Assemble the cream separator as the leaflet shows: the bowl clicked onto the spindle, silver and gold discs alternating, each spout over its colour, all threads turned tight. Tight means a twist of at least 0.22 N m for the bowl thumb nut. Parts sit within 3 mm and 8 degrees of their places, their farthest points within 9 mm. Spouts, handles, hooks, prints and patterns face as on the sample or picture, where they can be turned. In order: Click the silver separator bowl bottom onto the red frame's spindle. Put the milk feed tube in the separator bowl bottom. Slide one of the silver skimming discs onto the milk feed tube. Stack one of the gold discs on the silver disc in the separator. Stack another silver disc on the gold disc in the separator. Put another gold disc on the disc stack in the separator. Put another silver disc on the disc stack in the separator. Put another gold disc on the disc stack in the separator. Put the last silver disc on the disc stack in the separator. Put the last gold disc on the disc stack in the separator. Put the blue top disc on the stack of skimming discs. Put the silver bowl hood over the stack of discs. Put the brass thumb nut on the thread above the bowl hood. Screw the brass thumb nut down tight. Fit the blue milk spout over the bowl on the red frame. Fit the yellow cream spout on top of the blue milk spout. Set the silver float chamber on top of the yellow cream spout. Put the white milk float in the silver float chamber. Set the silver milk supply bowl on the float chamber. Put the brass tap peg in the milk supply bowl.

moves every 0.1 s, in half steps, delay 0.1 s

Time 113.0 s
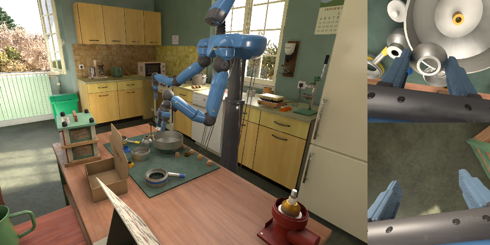C520 R427626804500600500515500401094e486571751 L463626579477597494552507415059e543610592

L561506413496476498500
L563506413497478496500
L563508413499480496500
L563510415499482496500
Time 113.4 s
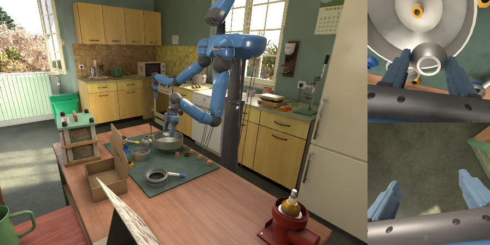C520 R427626804500600500515500401094e486572751 L479628558481597489567505426059e554611592

L561508415499484496500
L561508417499486496500
L553508428498488498500
L540506443498492498500
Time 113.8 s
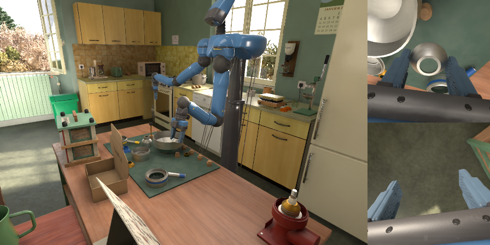C520 R427626804500600500515500401094e486572751 L491629542484598487575503433059e556611592

L520504466500496498500
L505502489500498500500
hold
hold
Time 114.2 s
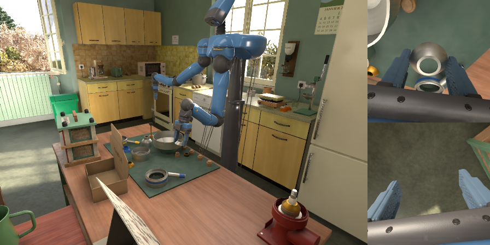C520 R427626804500600500515500401094e486572751 L495630536485598486577503436059e556611592

hold
hold
B499502500
B495509499
B490519499
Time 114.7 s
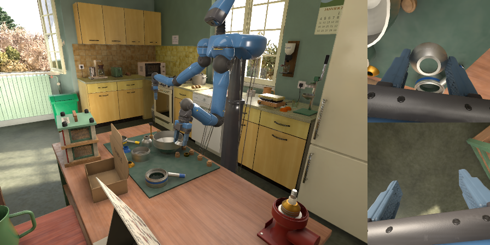C520 R427627804500600500515500401094e487572749 L496630536485598486576503436059e557611591

B484529499
B480536498
B478541498
B477543498
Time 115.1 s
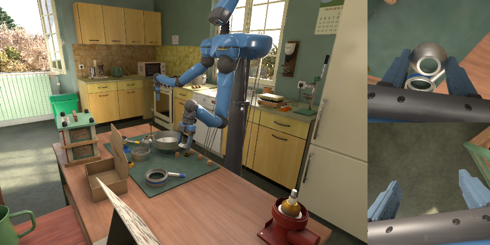C520 R437626793500600500515500401094e498571736 L504630524485598486576503435059e567611577

B477542498
B479538498
B482533498
B486525499
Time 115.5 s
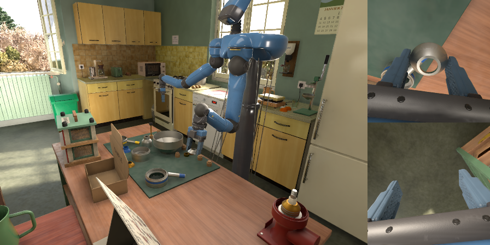C520 R451626776500600500514500401094e511572721 L517630507484598487576503435059e579611561

B491516499
L498498504 B497507500
hold
hold
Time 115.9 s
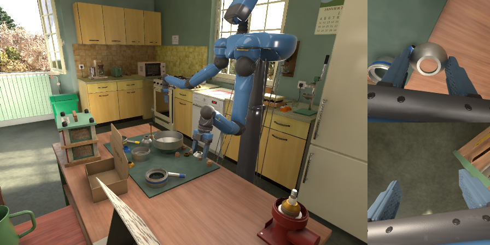C520 R456625770500600500514500401094e514572717 L521630501484598487576504435059e582611557

hold
hold
hold
hold
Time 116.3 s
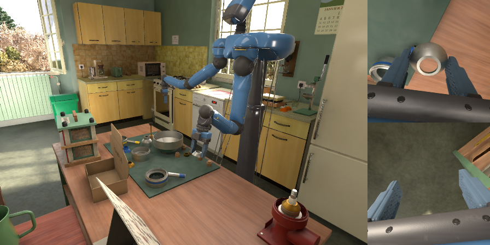C520 R455627772500600500514500401094e513572717 L520630503485598486576503435059e581611557

hold
hold
hold
L515494480500498500500
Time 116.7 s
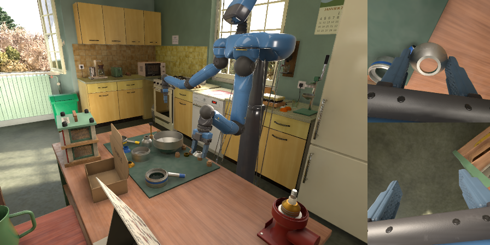C520 R455626771500600500514500401094e514572717 L520630502484598486576503435059e582611557

L532488456498494502500
L547484435496490503500
L558480423494486503500
L561476417494484503500
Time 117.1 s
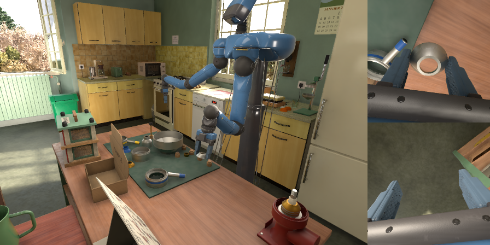C520 R455626771500600500514500401094e514572717 L526628494483597484578503438059e581611556

L561476415492484501500
L561478415492482499500
L563478413494480499500
L563478413494478499500
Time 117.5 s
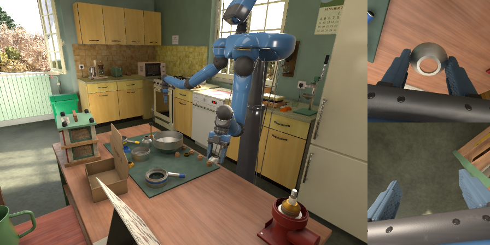C520 R455626771500600500514500401094e514572717 L542622473484596477586502450059e578610546

L563478415494476499500
L563476415496474499500
L563476415498474498500
L563478417498474498500
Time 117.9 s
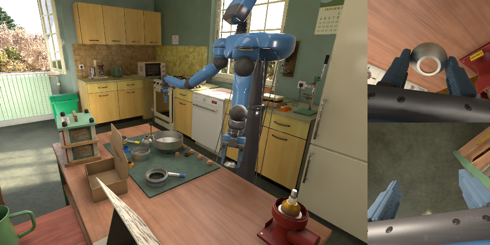C520 R455626771500600500514500401094e514572717 L554618456488595472593501464059e578608536

L563478417500476498500
L563478417502476498500
L563478419504476499500
L563478419506480499500
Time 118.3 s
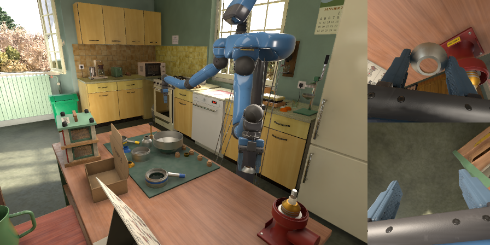C520 R455626771500600500514500401094e514572717 L568613437495596472598500482059e579602520

L563478419510482499500
L562478421514482500500
L560480425518484500500
L553488434526488499500
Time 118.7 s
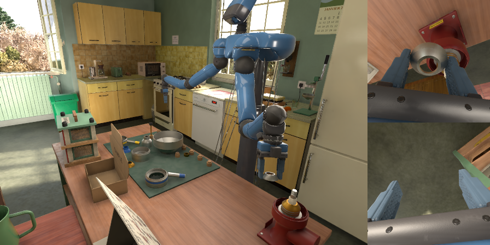C520 R455626771500600500514500401094e514571717 L584608417500598481600500499059e585586496

L545496445528490500500
L536498456520492501500
L529500465510494501500
L514500482504498501500
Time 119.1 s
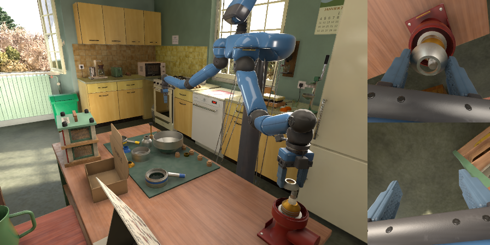C520 R455626771500600500514500401094e514571717 L594607406500600499600500507059e589569482

hold
hold
L498500500
hold
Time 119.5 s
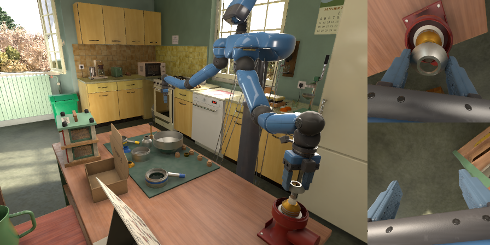C520 R455626771500600500514500401094e514572717 L595607404500600500600500507059e590568482

L500502500
L502510498
L502520496
L500534498
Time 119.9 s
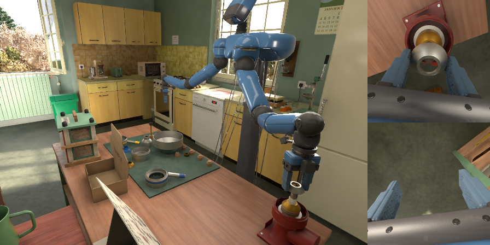C520 R455626771500600500514500401094e514572717 L595609404500600500600500507059e590568482

L500546500
L500554500
L500552498
L500542500
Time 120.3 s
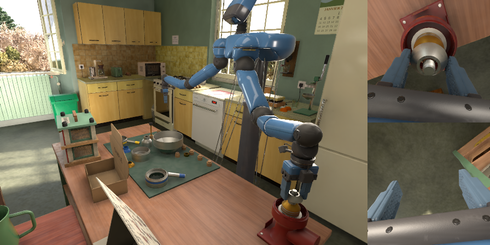C520 R455626771500600500514500401094e514572717 L595618404500600500600500507059e590570483

L500528500500500500510
L500514500
hold
hold
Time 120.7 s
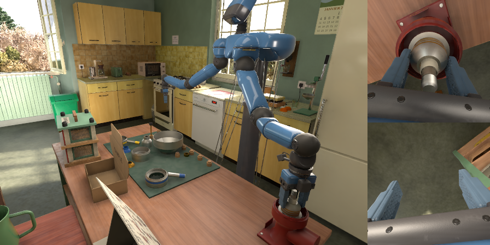C520 R455626771500600500514500401094e514572717 L595625404500600500600500507059e590570483

hold
hold
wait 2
L498474504
L491446507500500500505
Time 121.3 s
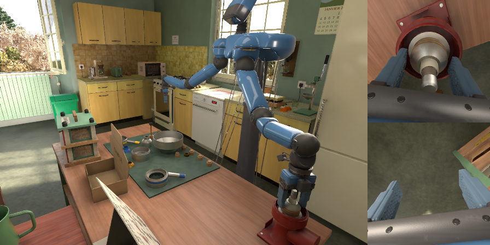C520 R455626771500600500514500401094e514572717 L595625404500600500600500507069e590570483

L482426512
L473420519498502500500
L459440525486504500500
L445470533476504499500
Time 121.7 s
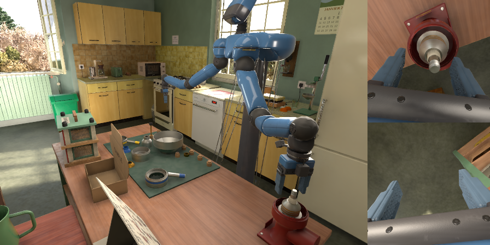C520 R455626771500600500514500401094e514572717 L592610406500600499600500506074e588572484

L430488545474506501500
L415496552473508503500
L408500557477508503500
L408500559483508504500
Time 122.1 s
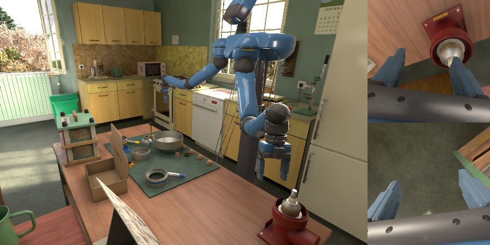C520 R455626771500600500514500401094e514572717 L574606417499597477600502501074e579590501

L410500559487510506500
L410500559489512507500
L410500561493512507500
L408500561495512507500
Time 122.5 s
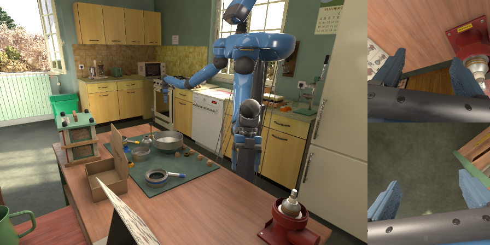C520 R455626771500600500514500401094e514572717 L554605431493594467600505493074e572598514

L408500561495512505500
L409500563497512506500
L409500563499514506500
L409500563501514506500
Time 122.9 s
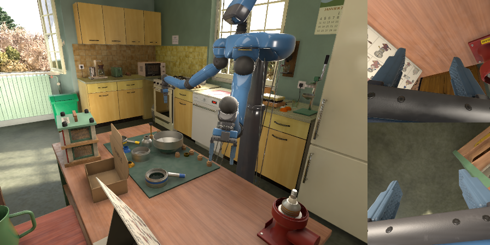C520 R455626771500600500514500401094e514572717 L535605443486593465598509485074e568601521

L411500563501514506500
L411500563501516506500
L409500563503516504500
L409500563503516504500
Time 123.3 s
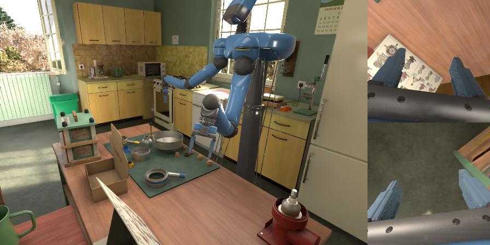C520 R455626771500600500514500401094e514572717 L515605457479592468596513474074e562602527

L411500565504516502500
L411500565506516501500
L411500565508514501500
L411500563506514501500
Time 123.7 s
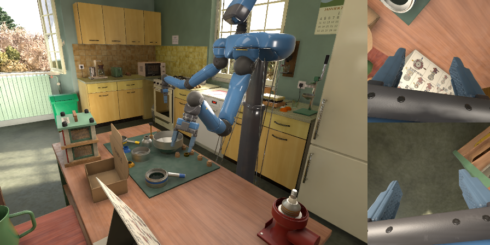C520 R455626771500600500514500401094e514572717 L495605472474593473592515463074e555601531

L413500564506514499500
L413500566508514497500
L413500566509514495500
L413498566509512495500
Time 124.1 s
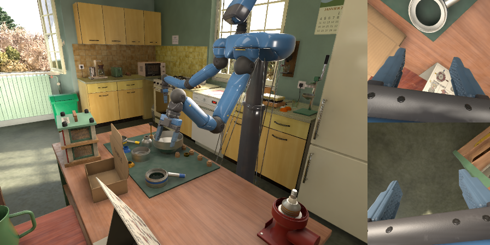C520 R455626771500600500514500401094e514572717 L472606488473595482587516453074e541596533

L415498566509512491500
L417500566510512487500
L417500566510510485500
L417500564510508481500
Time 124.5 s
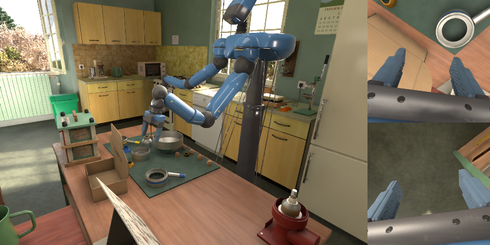C520 R455626771500600500514500401094e514572717 L455606501479597490584513447074e530590535

L426500559511508475500
L432500556509508473500
L428498555506506483500
L422498559503506494500
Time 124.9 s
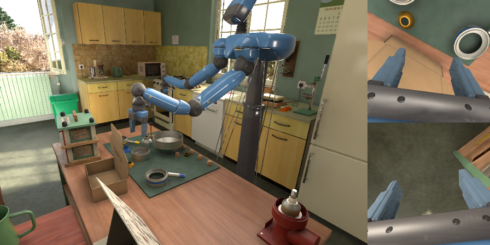C520 R455626771500600500514500401094e514572717 L436606516499600499582500442074e509568538

L431498550502506500500
L447498538500504502500
L469498520500502502500
hold
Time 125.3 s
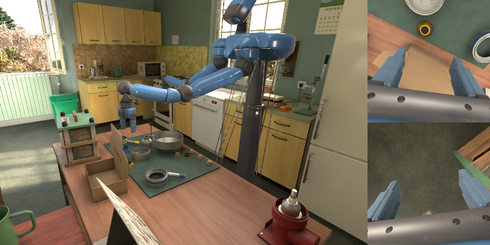C520 R455626771500600500514500401094e514572717 L423606527501600500579499439074e500552542

hold
hold
hold
hold
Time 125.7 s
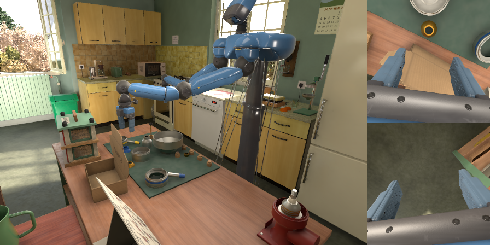C520 R455626771500600500514500401094e514572717 L422606526500600500579500439074e500552542

L502500498
hold
hold
hold
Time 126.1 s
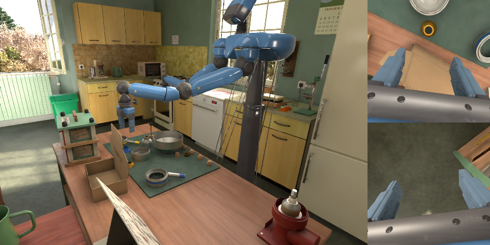C520 R455626771500600500514500401094e514572717 L422606526500600500579500439074e501553542

R500500500 L500500500
R500508500e500508500 L500508500e500508500
R500518500e500520500 L500518500e500520500
R500530500e500532500 L500530500e500532500
R500540500e500540500 L500538500e500540500
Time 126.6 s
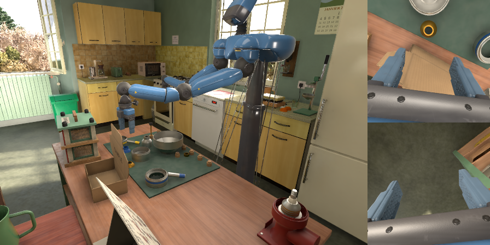C520 R455628771500600500514500401094e514574717 L422608526500600500579500439074e501555542

R500548500e500544500 L500548500e500544500
R500552500e500544500 L500552500e500544500
R500548500e500544500 L502548500e500544500
R502542500e500542500 L502542500e500542500
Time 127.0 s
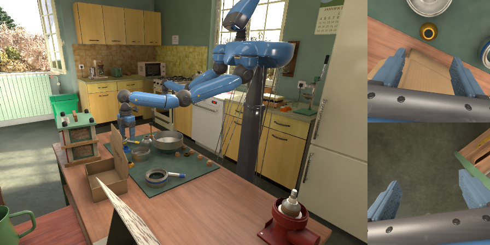C520 R455641771500600500514500401094e514585717 L422620526500600500579500439074e501567542

R502538500e500540500 L500540500e500540500
R500538500e500540500 L500540500e500540500
R500540500e500542500 L500540500e500542500
R500540500e500542500 L500540500e500542500
